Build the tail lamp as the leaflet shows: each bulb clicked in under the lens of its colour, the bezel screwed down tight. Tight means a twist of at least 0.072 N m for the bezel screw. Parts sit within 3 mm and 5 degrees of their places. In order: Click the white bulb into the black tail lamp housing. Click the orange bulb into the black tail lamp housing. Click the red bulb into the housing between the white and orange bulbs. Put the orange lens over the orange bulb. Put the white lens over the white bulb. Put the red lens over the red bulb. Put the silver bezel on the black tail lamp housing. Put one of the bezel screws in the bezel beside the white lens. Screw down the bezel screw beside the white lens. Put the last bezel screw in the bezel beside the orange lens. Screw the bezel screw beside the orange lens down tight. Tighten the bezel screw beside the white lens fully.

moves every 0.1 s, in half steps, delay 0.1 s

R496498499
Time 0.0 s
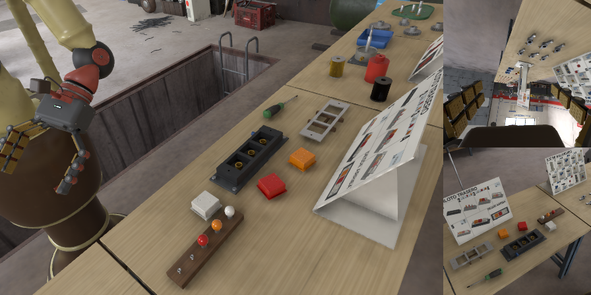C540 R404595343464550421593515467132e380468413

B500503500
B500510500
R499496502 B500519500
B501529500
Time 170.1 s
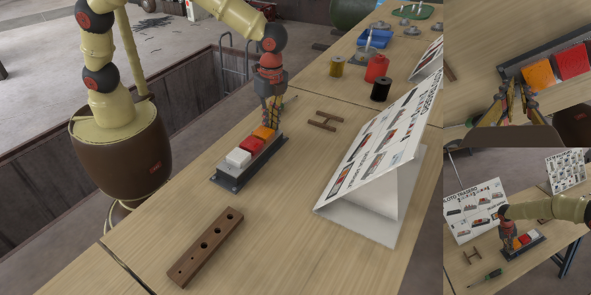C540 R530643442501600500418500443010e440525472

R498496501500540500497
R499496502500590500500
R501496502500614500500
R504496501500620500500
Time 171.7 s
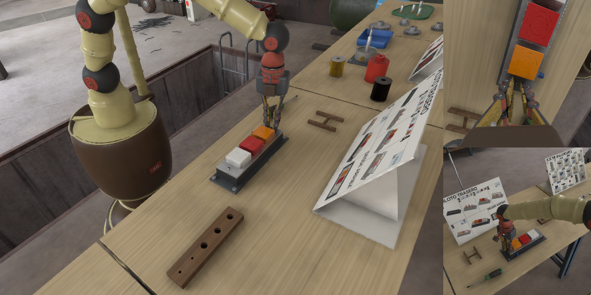C540 R531643443501600499402501521013e440526472

R490498497500382500500
R493498496498388499500
R495498496500428500500
R496498499500478500500
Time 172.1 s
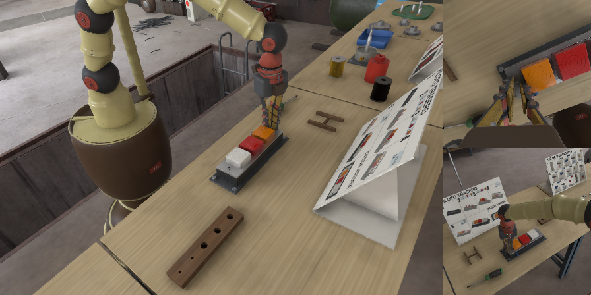C540 R530643442501600500418501443009e440525472

R498498501500542500500
R499498502500590500500
R501496502500614500500
R504496501500618500500
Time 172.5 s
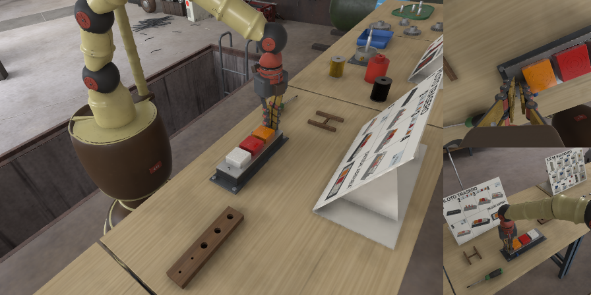C540 R530643442501600500409501458008e440525472

R504496499500618500500
R505496497502618499505
R505496497501618498500
R504496495501612498500
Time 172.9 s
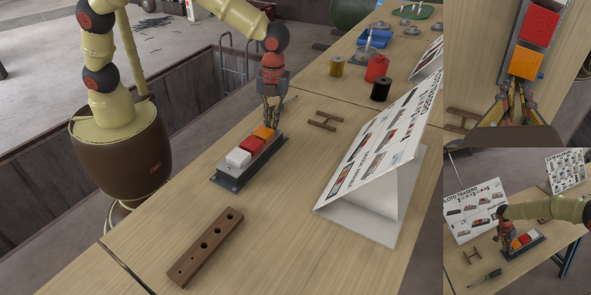C540 R531643442500600500408500540008e441526472

R503496497501572498500
R498498499501522498500
R495498503498458499500
R493498504498410499500
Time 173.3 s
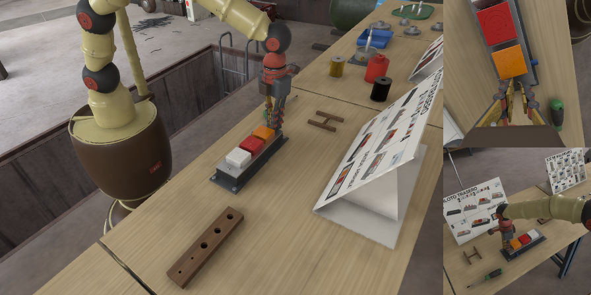C540 R532643442500600500440500580013e441526472

R493498504500386500500
R489498501500382500500
R490498499500380500500
R490498497500380500494
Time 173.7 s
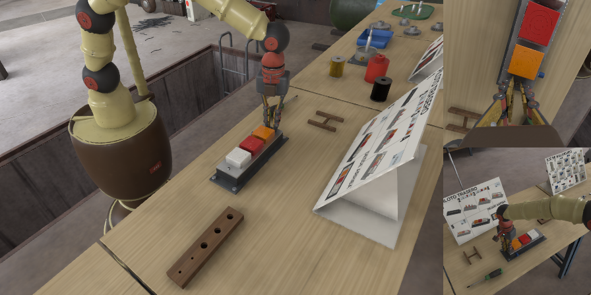C540 R531643443501600500402501521013e441526472

R490498497498382499500
R492498498498390499500
R494498498500428500500
R497498497500478500500
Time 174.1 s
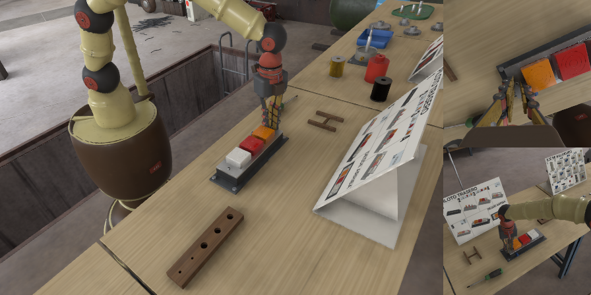C540 R530643442501600499418501443013e439525472

R501498498500542500500
R502496501500590500500
R502496501500614500500
R504496499500620500497
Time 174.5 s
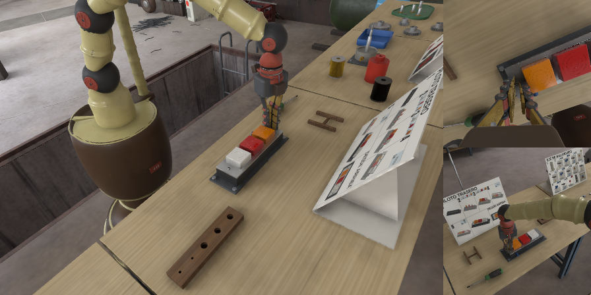C540 R530643443500600500409500458008e440525472

R504496499500620500500
R505496497501620498505
R504496495499620498500
R504496495499612498500
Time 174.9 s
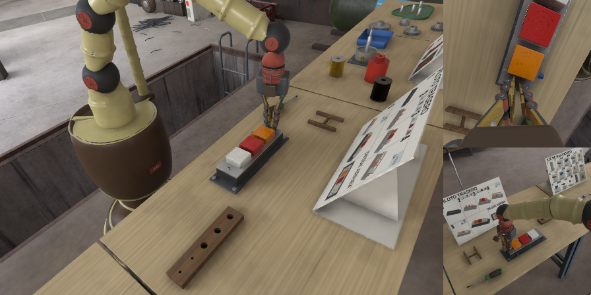C540 R531643443500600500408500539008e441526472

R502496494501574498500
R501498498501530498500
hold
R496498501
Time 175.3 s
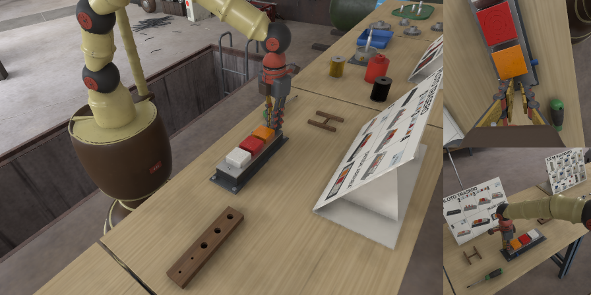C540 R532643442501600500441500581013e441526472

R496498501500500500500
hold
hold
R496498501500454500500
R493498502500406500500
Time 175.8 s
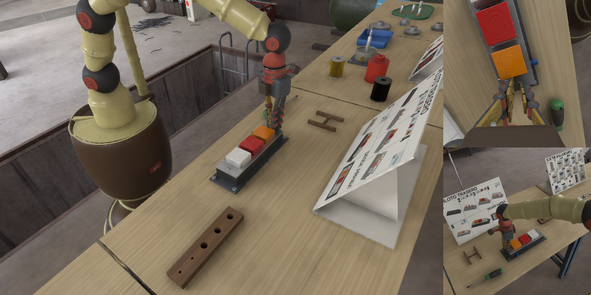C540 R532643442500600500441501581013e441526472

R493498504498382499500
R491498503498382499500
R489498501500382500500
R490498497500382500494
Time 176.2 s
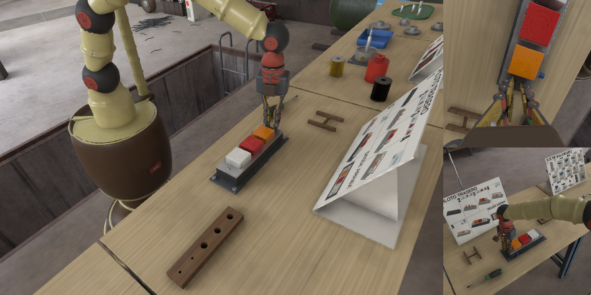C540 R531643443501600499402501521013e440526472

R491498495500382500500
R492498498498390499500
R494498498498428499500
R496498499499478502500
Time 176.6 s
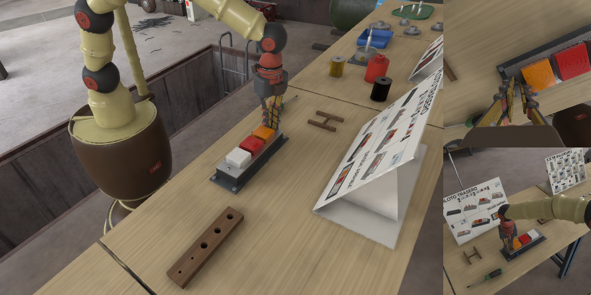C540 R530643442501600500418501443010e439525472

R498496499501542502500
R499498502500590500500
R501496502501614498500
R504496501501620498500
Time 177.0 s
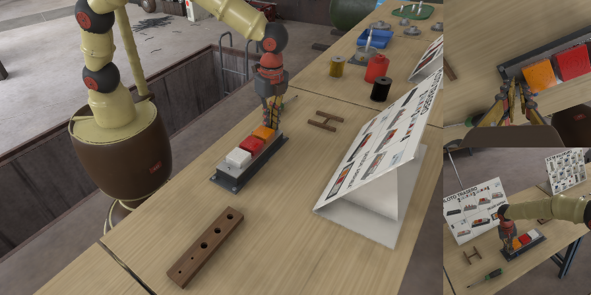C540 R530643442500600500409500458008e440525472

R504496499502620501500
R505496497500618500505
R505496497501618498500
R504496495501610498500
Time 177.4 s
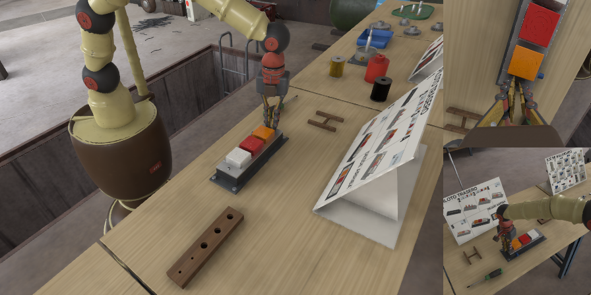C540 R531643442500600500408500540008e441526472

R503496497501572498500
R501496498499522498500
R498498501499458498500
R493498504500410500500
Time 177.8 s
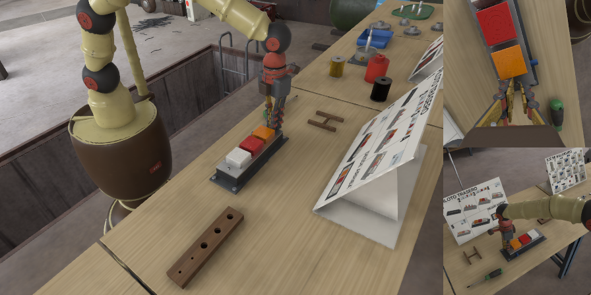C540 R532643442500600500440500580013e441526472

R491498503500386500500
R491498502500382500500
R490498499498382499500
R490498499498382499494
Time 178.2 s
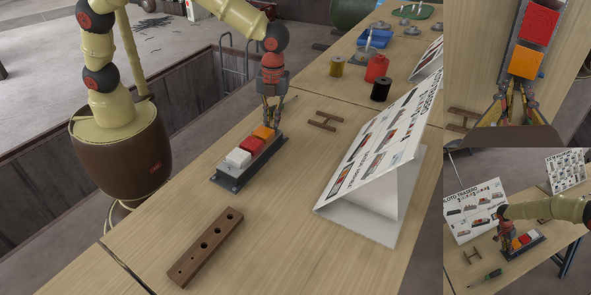C540 R531643443501600500402501521013e441526472

R490498497500382500500
R493498496499388502500
R495498496500428500500
R496498499500478500500
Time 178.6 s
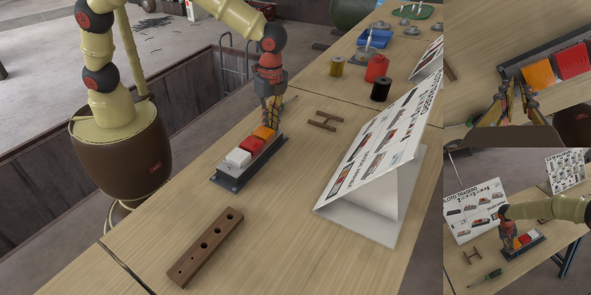C540 R530643442500600500418500443012e440525472

R498496501500542500500
R499496502500590500500
R502496501500614500500
R504496501500618500500
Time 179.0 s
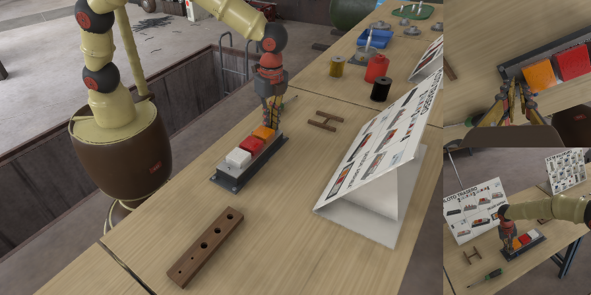C540 R530643442501600500409500458008e440525472

R504496499501620498500
R505496497501620498505
R505496497501618498500
R504496495501610498500
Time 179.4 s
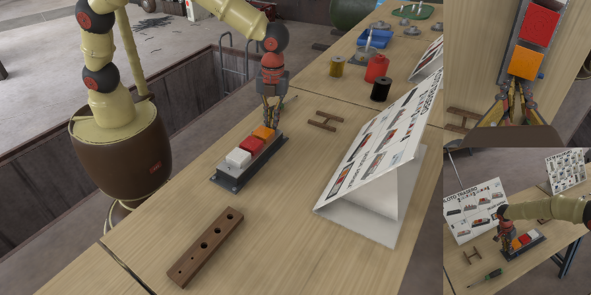C540 R531643442500600500408500540008e441526472

R503496497501572498500
hold
hold
hold
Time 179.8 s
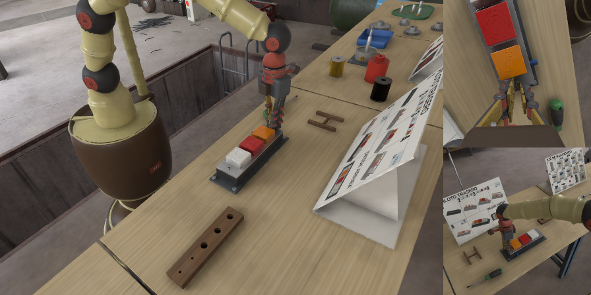C540 R532643442500600500441500581013e441526472

hold
hold
R496498501500454500500
R493498502498408499500
R491498503498384499500
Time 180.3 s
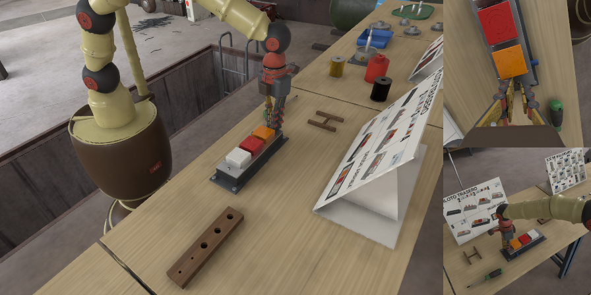C540 R532643442500600500433500574013e441526472

R489498501500382500500
R490500499500382500500
R490500499500382500500
R490500499498382501500
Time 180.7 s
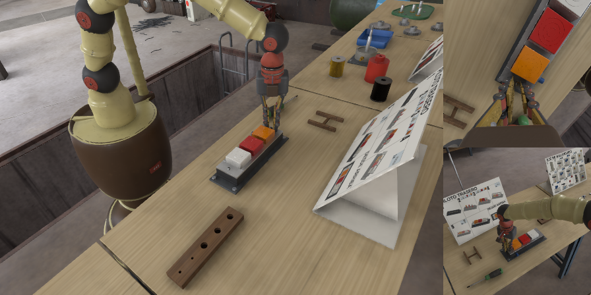C540 R531643442501600500400501501013e440525472

R492500498498388501487
R495498496500428500500
R497498497500470500500
hold
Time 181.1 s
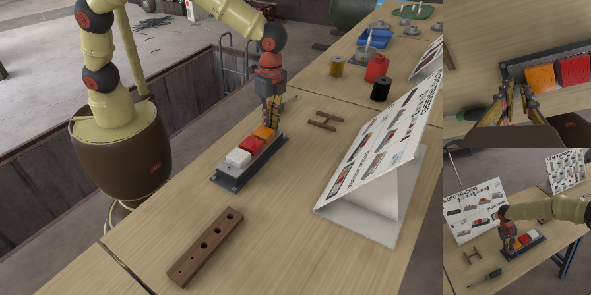C540 R529643443500600499425500434012e440525472

hold
hold
R496498499
hold
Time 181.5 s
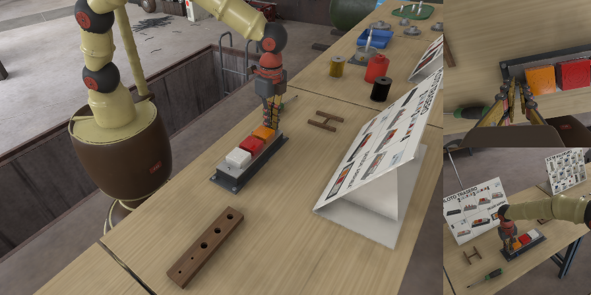C540 R530643442500600499426500432008e440525472

hold
hold
R496498499500524500500
R498498499500548500500
R500498500500560500500
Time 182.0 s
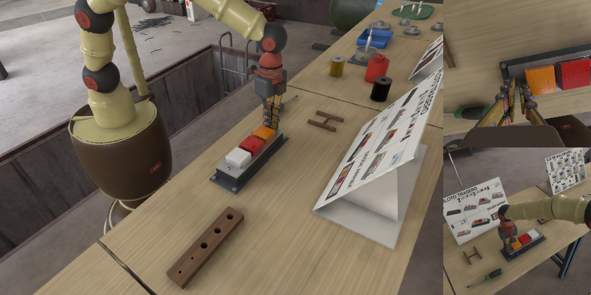C540 R530643442501600499423500436007e440525472

R500498500500560500500
R500498500501560498500
R500498500501562498500
R500498500501562498500
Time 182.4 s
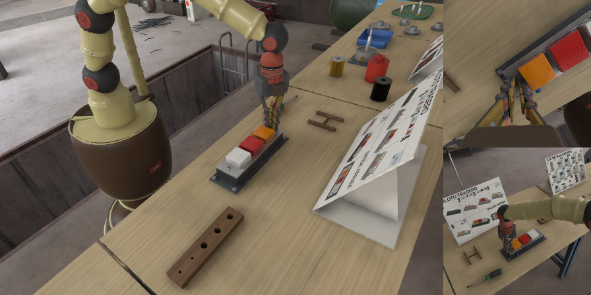C540 R530643443500600499404500473007e440525472

R501498498500560500500
R502498499500560500500
R502498499501560498500
R502498499501560498500
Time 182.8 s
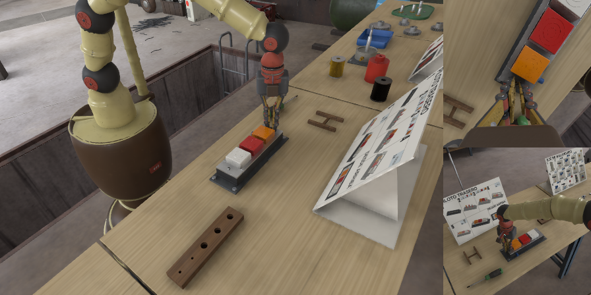C540 R531643443500600499401500515007e441526472

R502498499501558498500
R503498497500558500500
R503498497501560498500
R503498497501560498500
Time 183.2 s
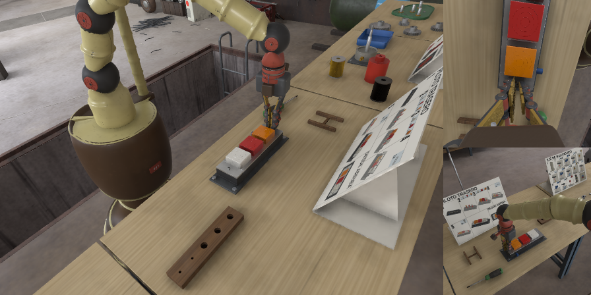C540 R531643442500600500415500553007e441526472

R501498496499556498514
R501498496499536498505
R501498498
R501498498501504498500
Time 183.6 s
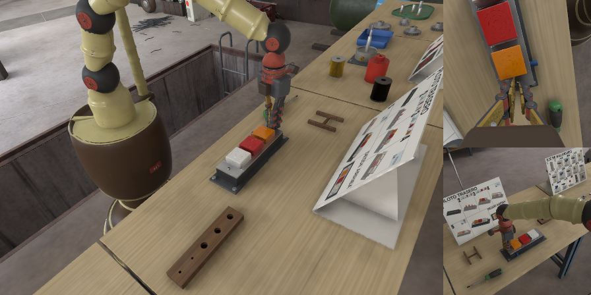C540 R531643442500600499440500580007e441526472

hold
R498500499500500500500
R498500501500492500500
R497500503500454500500
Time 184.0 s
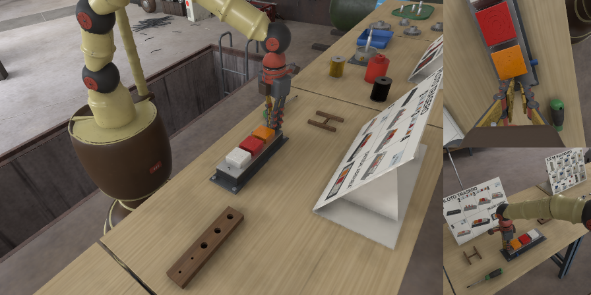C540 R532643442500600500441500581012e442526472

R495500503498410499500
R491500503498386499500
R489500501500382500500
R490500499500380500500
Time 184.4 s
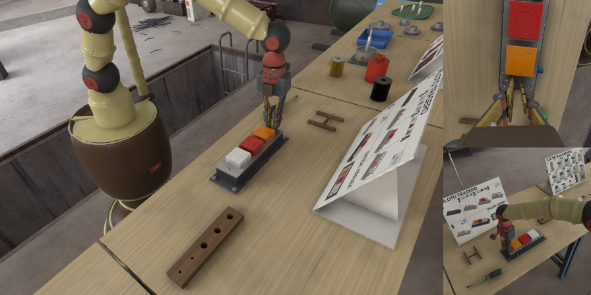C540 R531643443500600499409501541012e441526472

R490500497500380500500
R490500497500382500500
R490500497500390500488
R495500496498428499500
